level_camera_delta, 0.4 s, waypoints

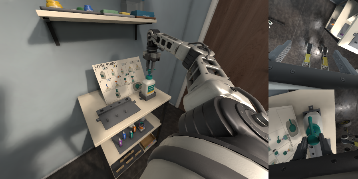R 111 236 605, 0 100 0, 63 0 -78, 30. L -421 137 92, 0 100 0, 65 0 76, 110. Base. Head -49 34. Camera 470, 0 55 83, 100 0 0

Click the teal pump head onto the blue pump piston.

R500500500500500500530 L500500500 B500500500 E500500
